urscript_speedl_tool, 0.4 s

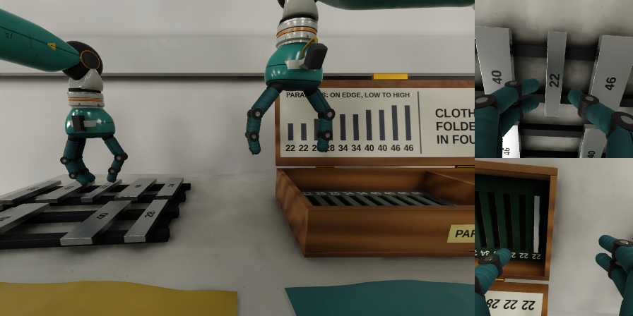R 87 46 328, -1 100 0, -99 -1 -14, 102, tips 0 -60 145, 12 60 147, -12 58 146. L -307 131 418, 0 100 1, 100 0 9, 33, tips 0 25 145, 12 -25 147, -12 -25 146. Base. Head 0 12. Camera 184, 0 21 98, 100 0 0

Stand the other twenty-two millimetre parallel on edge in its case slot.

speedl(in_tool([-0.003, 0.031, -0.021, 0.00, -0.01, 1.18]), a=5) # right
rq_move(73) # right
set_thumb([0.000, 0.008, -0.001]) # right
set_index([0.000, -0.015, -0.001]) # right
set_middle([0.000, -0.014, -0.001]) # right
speedl(in_tool([0.002, -0.001, 0.019, 0.00, 0.00, 0.00]), a=5) # left
rq_move(188) # left
set_thumb([0.000, 0.000, 0.000]) # left
set_index([0.000, 0.000, 0.000]) # left
set_middle([0.000, 0.000, 0.000]) # left
set_base([0.000, 0.000, 0.000])
set_head([0.00, 0.00])
